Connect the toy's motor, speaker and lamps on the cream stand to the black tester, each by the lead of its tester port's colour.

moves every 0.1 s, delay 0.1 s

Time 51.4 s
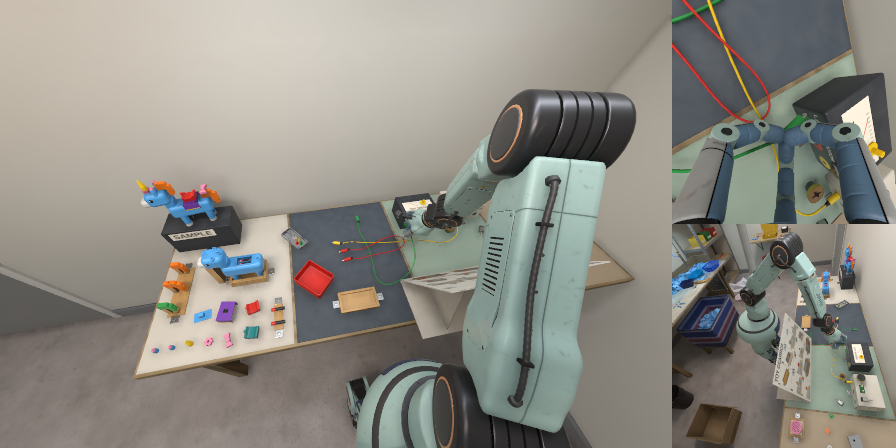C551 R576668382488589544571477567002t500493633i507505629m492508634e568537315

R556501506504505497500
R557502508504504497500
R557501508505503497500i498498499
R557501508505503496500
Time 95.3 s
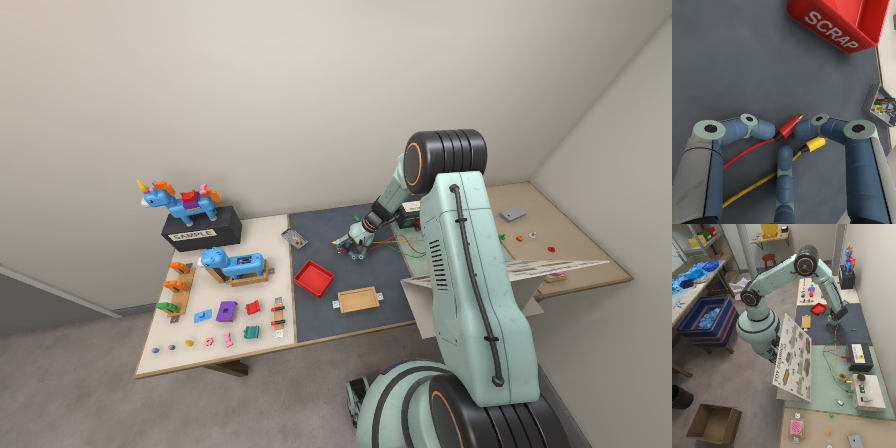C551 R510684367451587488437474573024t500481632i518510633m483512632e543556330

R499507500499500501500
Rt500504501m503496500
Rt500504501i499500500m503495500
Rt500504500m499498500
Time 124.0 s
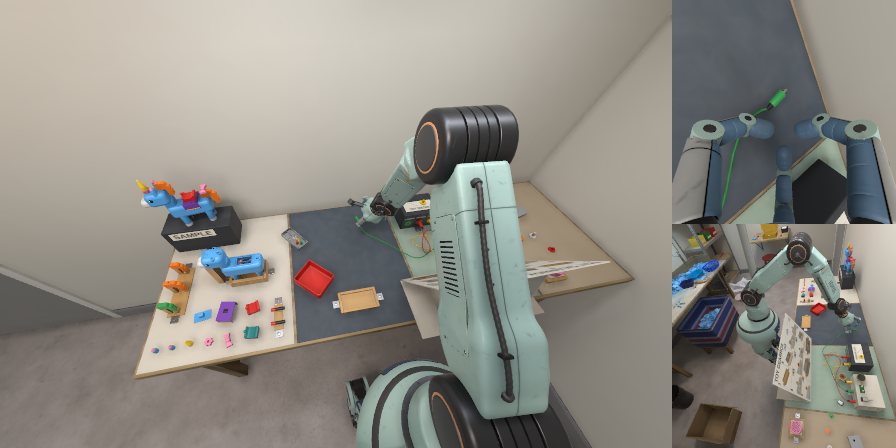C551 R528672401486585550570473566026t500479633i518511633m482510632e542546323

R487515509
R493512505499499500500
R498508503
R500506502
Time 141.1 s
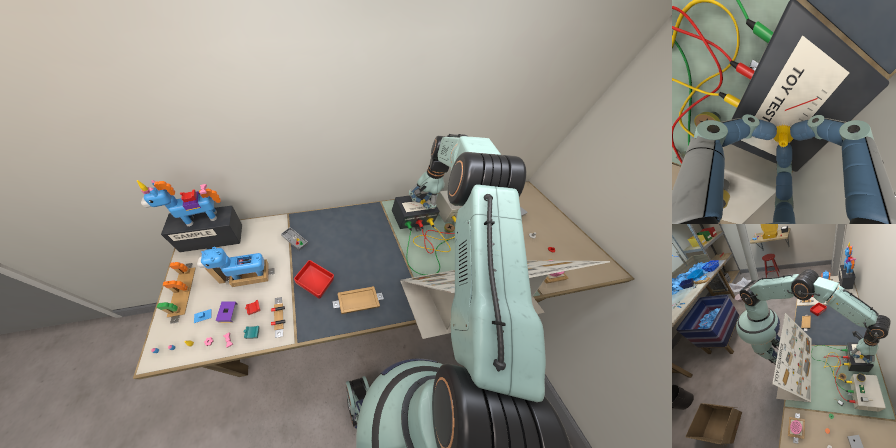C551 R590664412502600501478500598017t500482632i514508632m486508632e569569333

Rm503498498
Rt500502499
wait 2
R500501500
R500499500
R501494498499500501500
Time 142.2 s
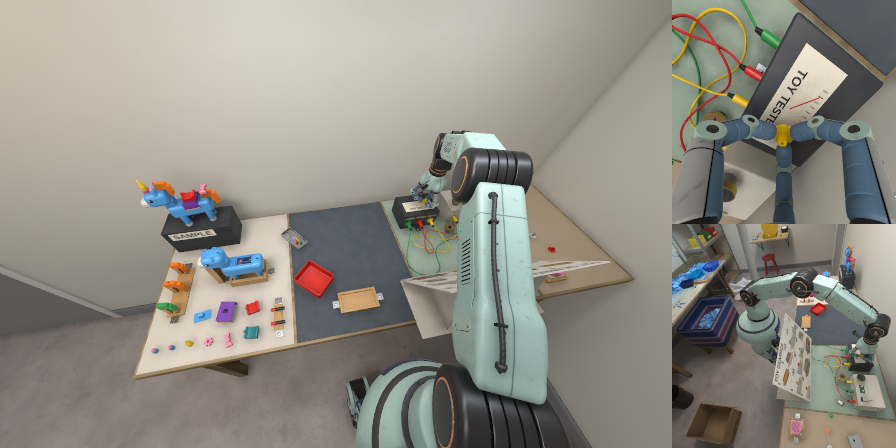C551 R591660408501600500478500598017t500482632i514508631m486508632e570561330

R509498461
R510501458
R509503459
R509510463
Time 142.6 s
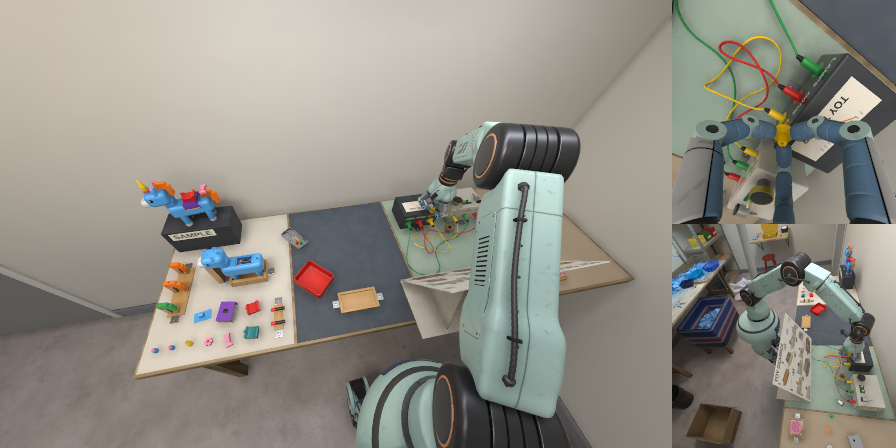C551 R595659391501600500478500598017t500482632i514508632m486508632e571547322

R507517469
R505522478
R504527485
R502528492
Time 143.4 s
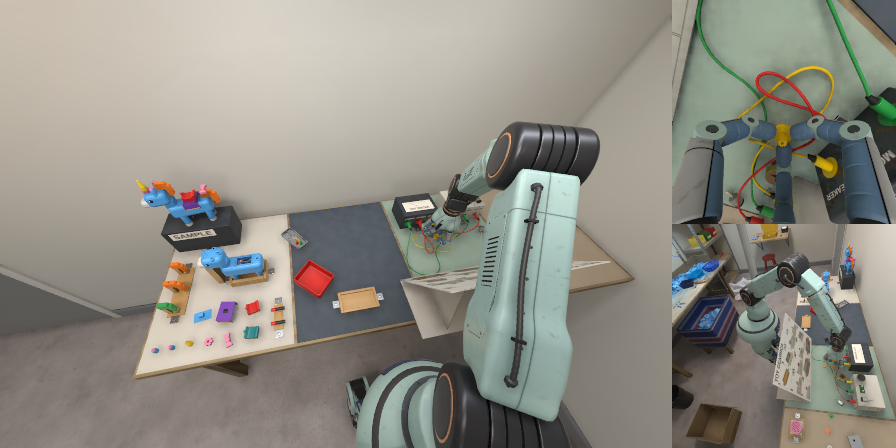C551 R598678377501600499478501598017t500482632i514508632m486508632e575552324

R500513500t500505498i493496497m507496496
R500510500
R500510500
R500509500t500506497
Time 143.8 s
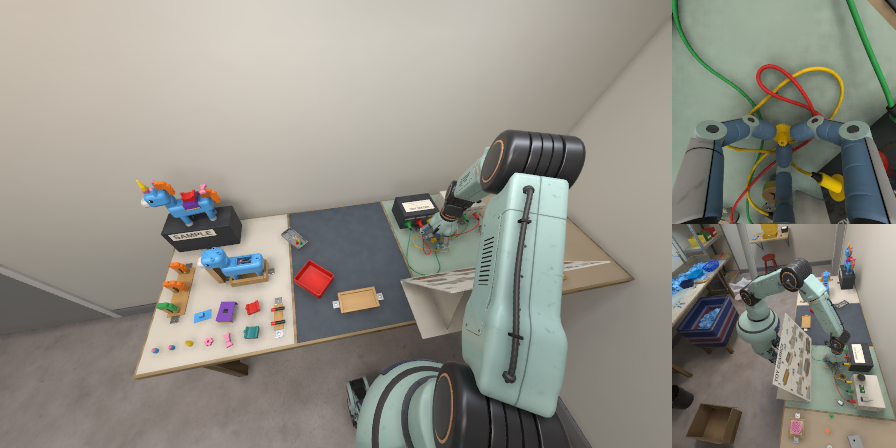C551 R598683378501600500478501598017t500482633i514508633m487508632e576555326

R500507500
R500505500
R500504499i492495495m508495496
hold
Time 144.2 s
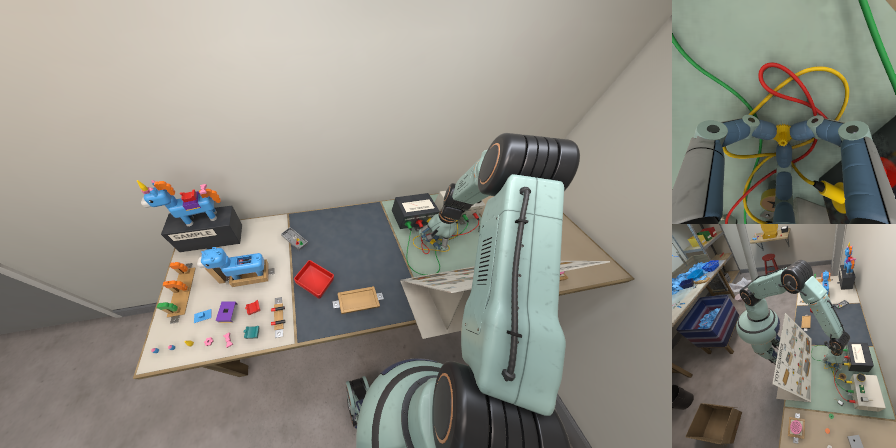C551 R598685378501600500478500597017t500482633i514508633m487508632e576556326

hold
R500500500500500500500
hold
hold
hold
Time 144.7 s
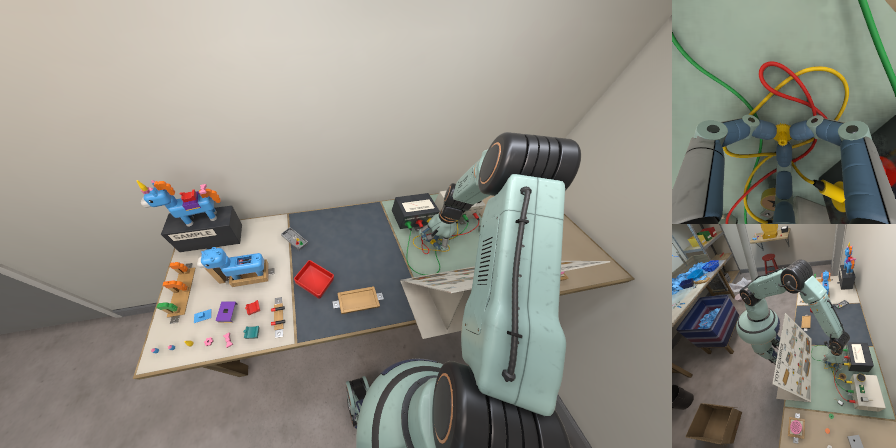C551 R598685378501600500478500597016t500482633i514508633m487508633e576556326

R500500500
hold
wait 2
Rt500507496m508495494
Rt500505497i494496496m506496495
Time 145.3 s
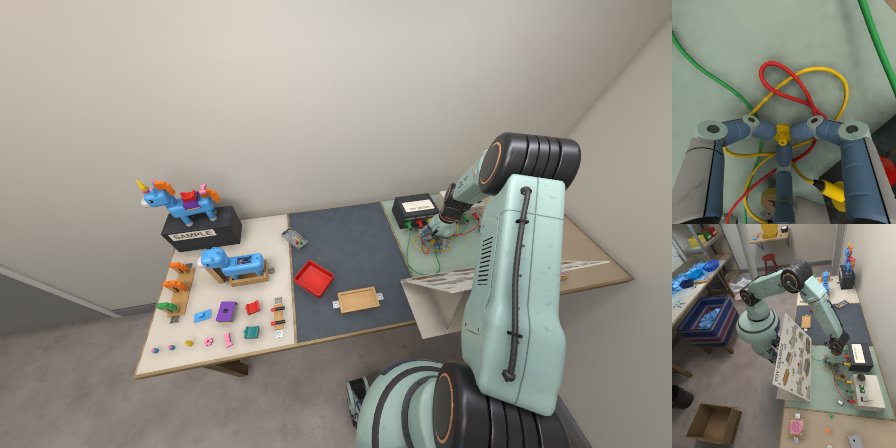C551 R598685378501600500478500597016t500482633i514508633m487508633e576556326

Rt500501498i499500497m501499497
Rt500496499i504503499m495503499
Rt500495500i506504500m493504500
Rt500495500i507504501m493504501
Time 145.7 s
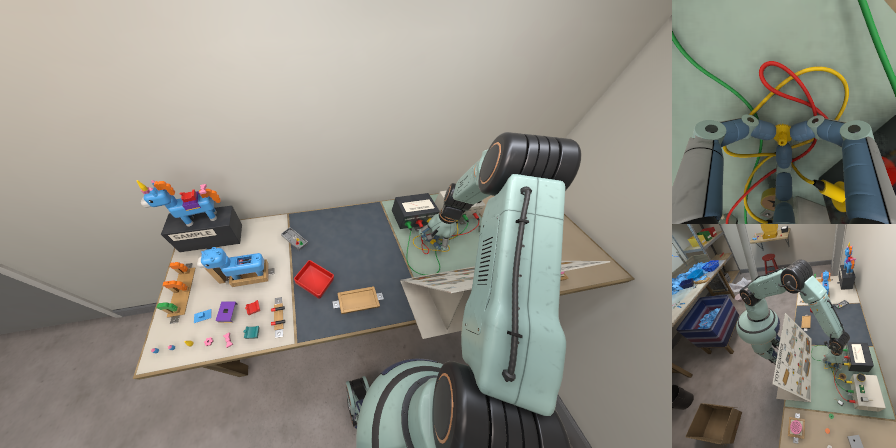C551 R598685378501600500478500597023t500479632i516509631m484509632e576556326

Ri506504501m494503501
Rt500499500
Ri503502501m497502501
hold
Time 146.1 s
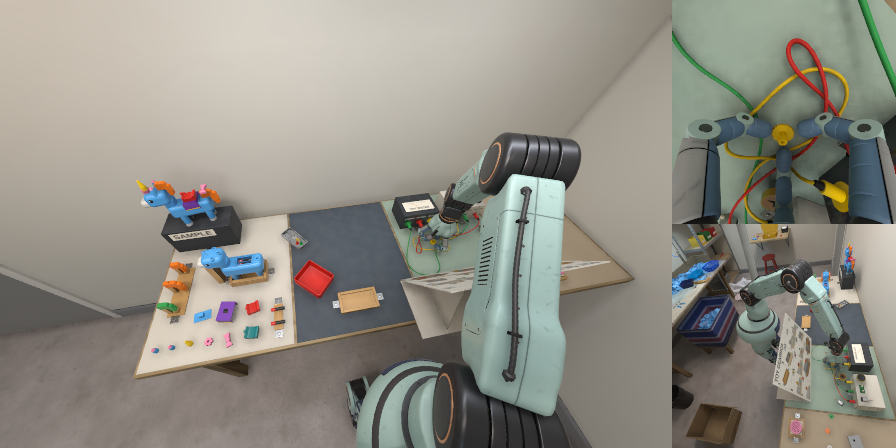C551 R598685378501600500478500597032t500477632i521512632m479512632e576556326

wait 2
R500500500
R500499499i500500501
R500493499m499501501
R500486500501501500500t500495500i504502501m495503501
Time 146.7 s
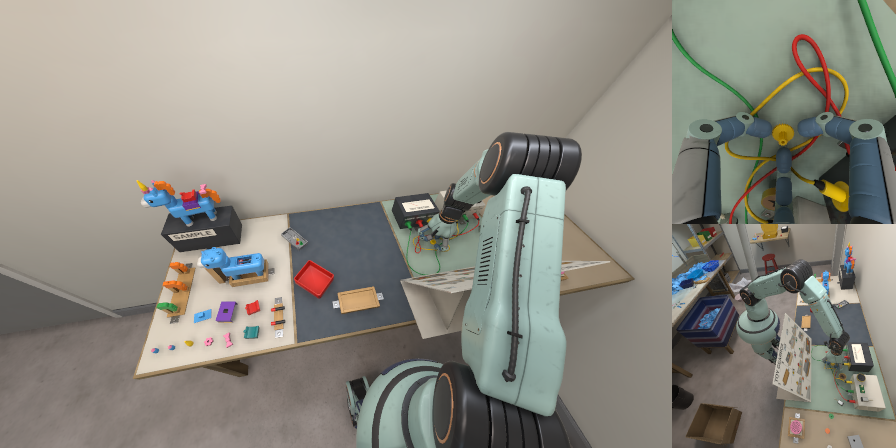C551 R598684377501600500478500597033t500477632i521512633m478512633e576555325

R500479499502501499500i505503500
R501473496502502499500i505503500m498501500
R502467492502503500500i501501499
R503464488501505500500
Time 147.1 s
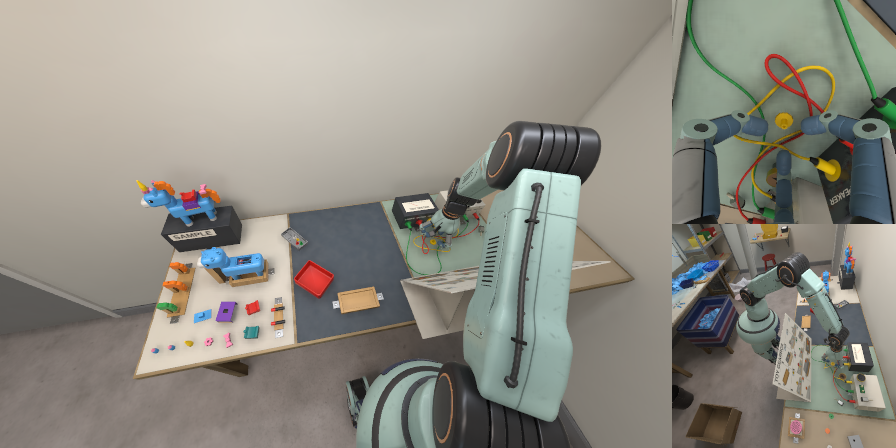C551 R599674376502600503480497598042t500472632i526515633m475515633e574545320

R504459483501507500500i498499499
R505455479501509500500
R506452477501510500500
R507453476502511500500
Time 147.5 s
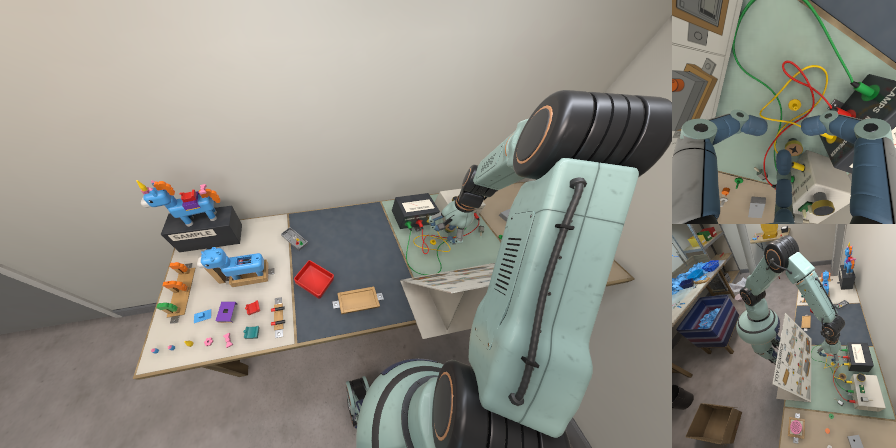C551 R601655369503600506492495599041t500472632i524514632m475514633e572530307

R507452475502512500500
R507450474503512500500
R506452474503511499500
R507454473503512499500
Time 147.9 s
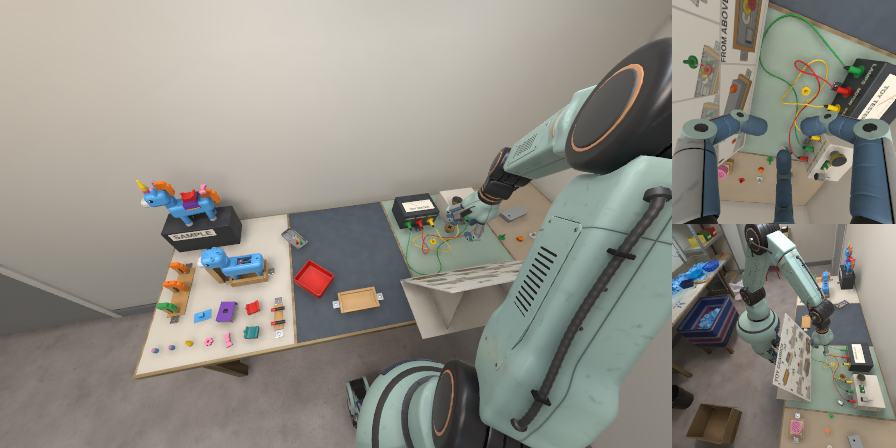C551 R604634358504599510509489599040t500472632i524514632m475514633e567516289

R507459470503513499500
R509465466502513500500
R511474461500515501500
R512482457499517501500
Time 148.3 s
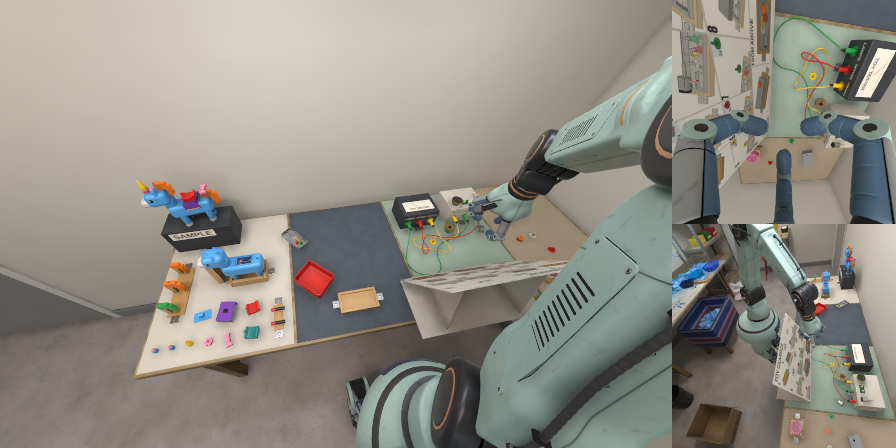C551 R607617343507599514528485595040t500472632i524514632m475514633e561508272

R513490454498517502500
R514495449497519503500
R514498449496520503500
R513500452496520503500
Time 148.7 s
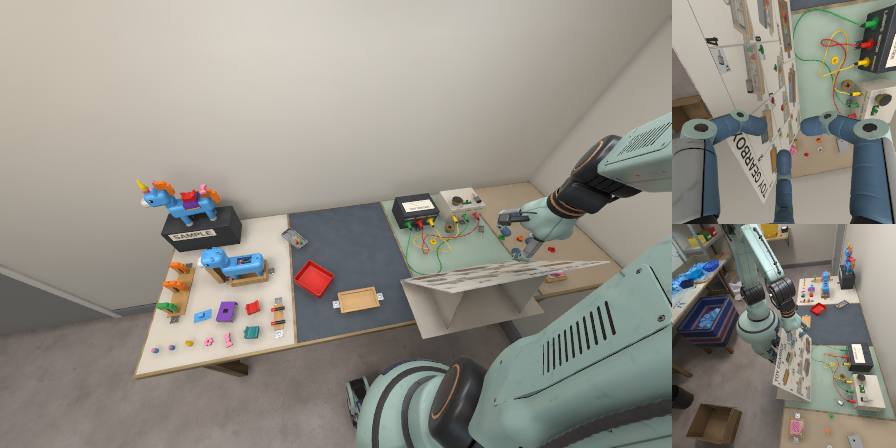C551 R613613322507599509553488584040t500472632i524514632m475514633e556506262

R511503458496518504500
R510506467496515504500
R508509476496511503500
R505509485496507503500
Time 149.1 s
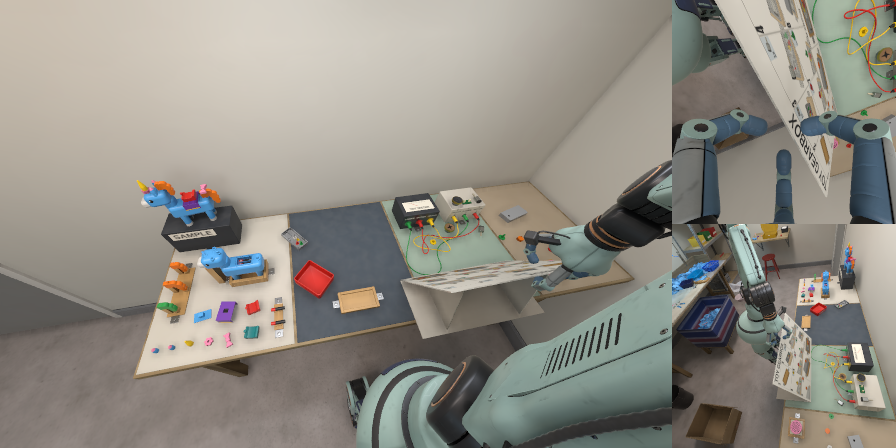C551 R617614305503600503573496568040t500472632i524514632m475514633e556505260

R502507493497503502500
R501506498498501501500
hold
hold
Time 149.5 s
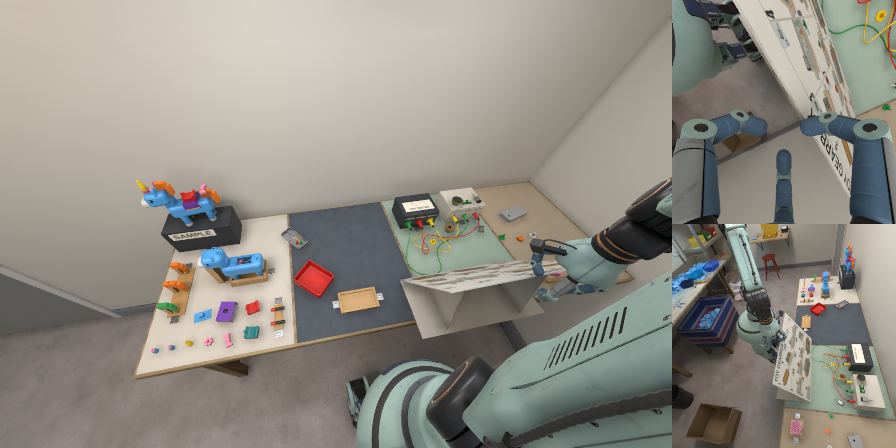C551 R618617302500600500576500565040t500472632i524514632m475514633e559506262

hold
R500503503m501499499
R500506506t500504499i495497498m506496497
R500509510500499500500t500501500i499500500m501499499
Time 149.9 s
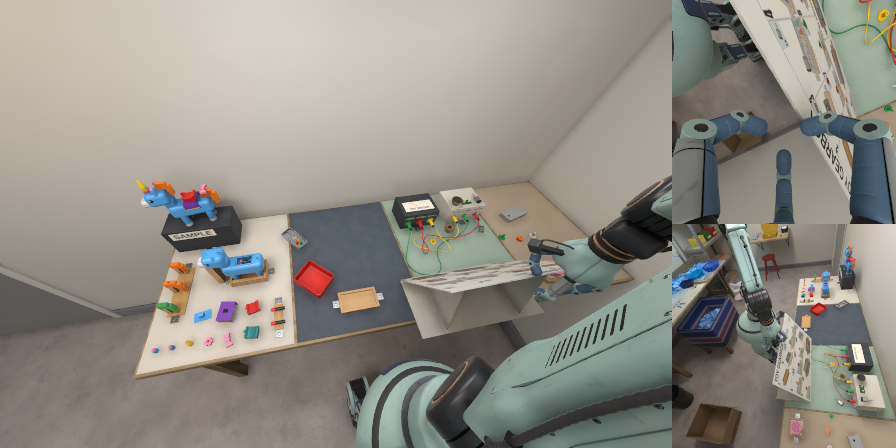C551 R618619303500600499576500565038t500472632i523514632m477513632e560506263

R499511512t500506497i493496496m508496496
R499513511t500510495i487493493m513493492
R499514510t500512494i486491491m515492491
R498514509t500496503i505503504m494503504
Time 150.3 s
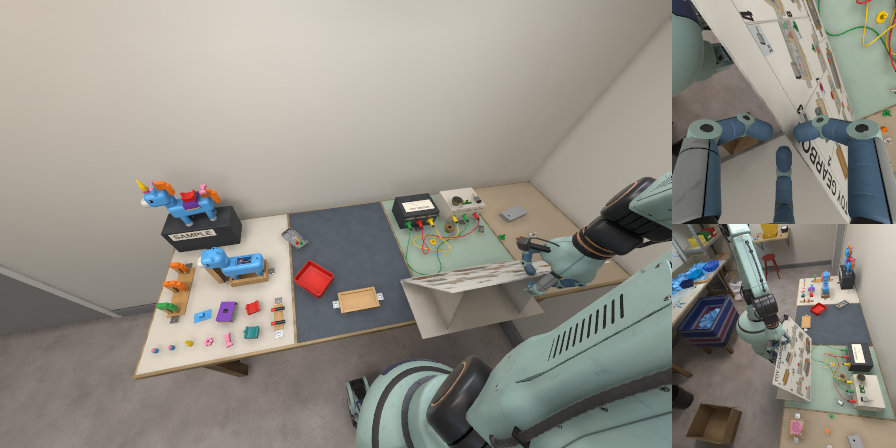C551 R618624308500600499576500565014t500483627i512507625m488506626e564507267

R498513508i512507508m489507507
R498512506t500490505i515509510m487510508
R499508505t500496502i508504504m494504503
Rt500499500i501501500m499501500
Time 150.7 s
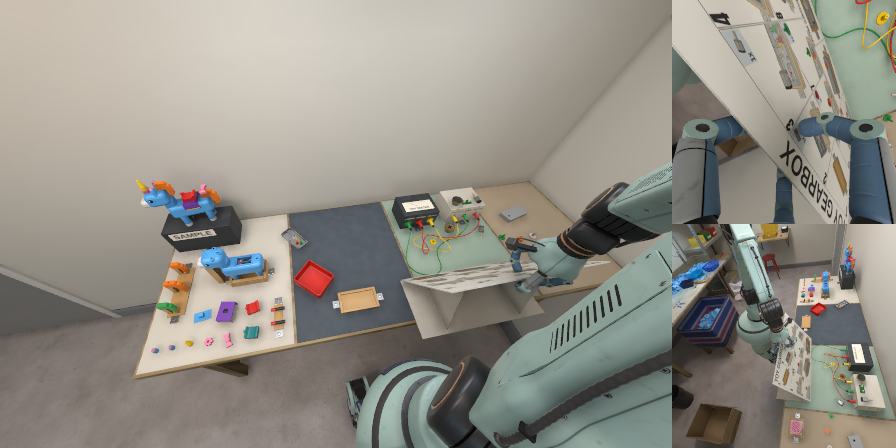C551 R617629311500600499576500566039t500474633i525514634m477514633e566509270

Ri498499499
Rt500508500i494497499m505497500
Rt500506500m504497500
Rt500504500i495497500m504497500
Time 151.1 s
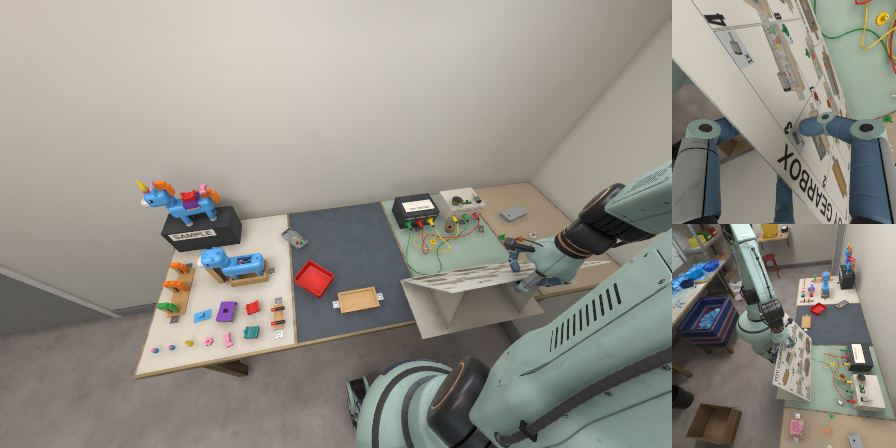C551 R617629311500600500576500565030t500479633i521512633m480512633e566509271

Rt500502500i495497500m505497500
Rt500502500i495497500
Rt500503500i495497500m505497500
Rt500503500i499499500m505497500
